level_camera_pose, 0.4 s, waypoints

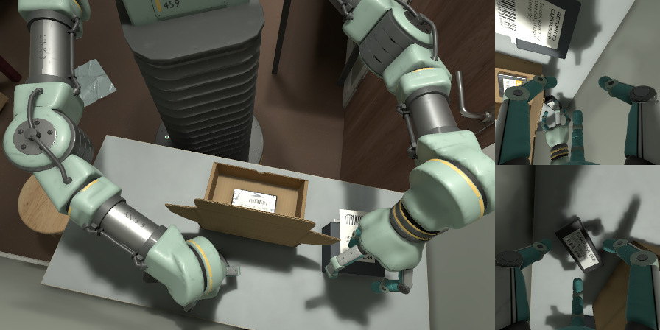R -64 680 20, 0 100 0, 43 0 90, 86, tips 0 -51 147, 44 26 146, -44 26 147. L 210 527 29, -18 93 -32, 70 -11 -70, 72, tips 0 45 146, 38 -22 147, -38 -22 147. Base. Camera 1534, 4 92 38, 100 -4 0
R484670255500600500543500590086t500500500i500500500m500500500 L553632257482593468570489430072t500500500i500500500m500500500 B500500500

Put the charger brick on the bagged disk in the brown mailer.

R484678255500600500543500590057t500516500i487492500m513492500 L553632257482593468570489430073
